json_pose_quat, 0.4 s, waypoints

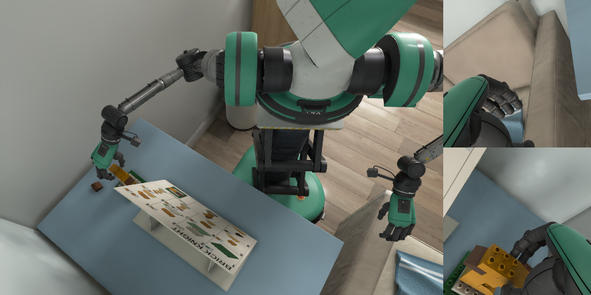R 209 -630 858, 1 0 -100, 84 -55 1, 36, tips 15 21 124, 23 72 125, 6 71 125, -10 42 56, -22 41 51. L 353 269 814, 16 -3 -99, -98 9 -17, 46, tips 15 -17 124, 21 -77 125, 4 -78 125, -12 -78 122, -27 -80 109. Base. Camera 584 -201 1782, -46 -6 -89, -5 100 -4
{"right": {"position": [0.209, -0.630, 0.858], "rotation": [0.005, 0.880, 0.474, 0.006], "gripper": 0.036, "thumb": [0.015, 0.021, 0.124], "index": [0.023, 0.072, 0.125], "middle": [0.006, 0.071, 0.125], "ring": [-0.010, 0.042, 0.056], "little": [-0.022, 0.041, 0.051]}, "left": {"position": [0.353, 0.269, 0.814], "rotation": [0.051, -0.673, 0.735, -0.067], "gripper": 0.046, "thumb": [0.015, -0.017, 0.124], "index": [0.021, -0.077, 0.125], "middle": [0.004, -0.078, 0.125], "ring": [-0.012, -0.078, 0.122], "little": [-0.027, -0.080, 0.109]}, "base": [0.000, 0.000, 0.000]}

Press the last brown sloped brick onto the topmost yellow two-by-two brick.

{"right": {"position": [0.210, -0.642, 0.897], "rotation": [0.005, 0.906, 0.424, 0.005], "gripper": 0.045, "thumb": [0.015, 0.017, 0.124], "index": [0.023, 0.076, 0.125], "middle": [0.006, 0.077, 0.125], "ring": [-0.010, 0.040, 0.063], "little": [-0.022, 0.040, 0.057]}, "left": {"position": [0.352, 0.269, 0.814], "thumb": [0.015, -0.016, 0.124], "index": [0.021, -0.078, 0.125]}}
